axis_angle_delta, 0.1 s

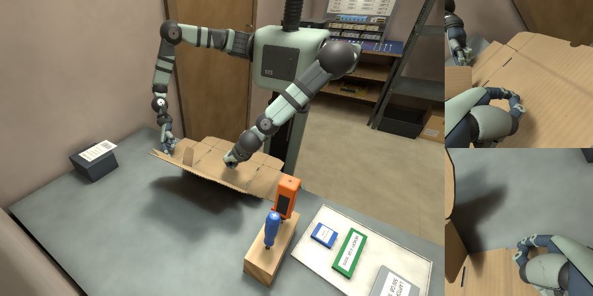R 488 -252 833, -13 88 -46, 74 -22 -64, 0, tips 28 66 80, 26 92 102, 5 34 54, -8 31 50. L 462 16 826, -19 16 -97, 5 99 15, 0, tips 28 -66 80, 24 -92 102, 5 -33 54, -9 -32 50. Base. Camera 998 313 1391, -66 -45 -61, -55 83 -2

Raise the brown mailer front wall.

right position: -0.6 -0.1 -0.2; rotation: -0.05 1.00 0.04 0.5; thumb: -0.1 -0.1 0.0; index: -0.2 0.0 0.0; middle: 0.0 0.0 0.0; ring: 0.0 0.0 0.0
left position: 0.0 0.0 0.0; thumb: 0.0 0.0 0.0; index: 0.0 0.0 0.0; middle: 0.0 0.0 0.0; ring: 0.0 0.1 0.1
base: 0.0 0.0 0.0
